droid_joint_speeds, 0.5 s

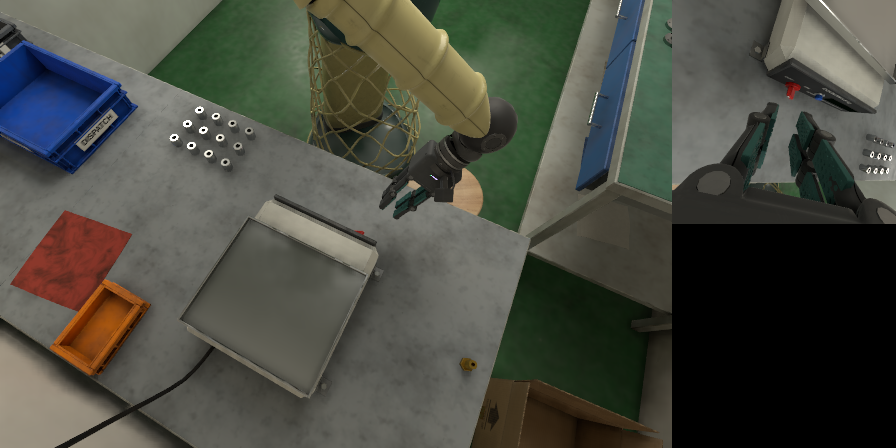R joints 127 25 40 112 101 81 108, 675 -220 122, -1 -53 -85, -64 -65 41, 25. Torso joints 596. Camera 936 -433 732, -38 12 -92, 31 95 0

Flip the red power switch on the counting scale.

[-0.19, -0.08, -0.16, -0.16, -0.01, 0.10, -0.16, 0.77, 0.000]
